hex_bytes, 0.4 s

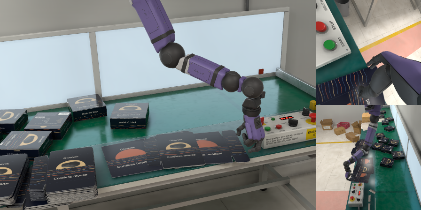R 301 763 1423, -39 80 46, 52 60 -61, 63, tips 15 9 122, 24 87 123, 7 87 123, -9 31 78, -18 32 71. Base. Camera 822, -2 39 92, 100 5 0

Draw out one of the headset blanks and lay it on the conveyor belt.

6C49EA75180C6AC637510800800800800800800800800800800800800800800800800800800
